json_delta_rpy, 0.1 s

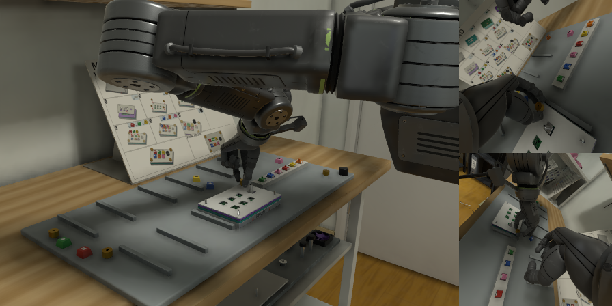R 442 -127 139, 0 0 -100, 34 94 0, 11, tips 15 23 90, 14 56 91, 6 36 62, -8 34 55, -18 33 50. L 430 -3 49, 0 0 -100, -90 43 0, 14, tips 7 -25 104, 26 -47 105, 9 -56 106, -8 -33 53, -18 -34 48. Base. Camera -41 673 361, 58 -76 -30, -79 -61 3

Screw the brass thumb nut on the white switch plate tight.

{"left": {"grip": 0.21, "thumb": {"thumb_x": 3.8, "thumb_y": -0.8, "thumb_z": -0.5}, "index": {"index_x": -4.0, "index_y": -2.0, "index_z": 0.0}, "middle": {"middle_x": -3.6, "middle_y": 2.6, "middle_z": 0.1}}}
